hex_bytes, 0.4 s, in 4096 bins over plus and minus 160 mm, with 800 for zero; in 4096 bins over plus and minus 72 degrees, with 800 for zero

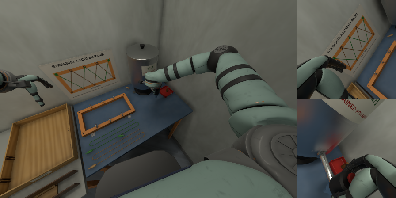R 66 512 481, 0 100 0, 52 0 85, 45, tips 13 10 105, 20 68 106, 4 68 105. L -412 310 263, 0 100 0, 30 0 -95, 81, tips 13 10 103, 18 -89 104, 3 -90 105. Head -17 49. Camera 666, 1 79 62, 100 -2 0

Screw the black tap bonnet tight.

7FF80080C8077F82B96247FE80E80180080080080D7F78008098017FD800800800000800800800800800800800800800800800
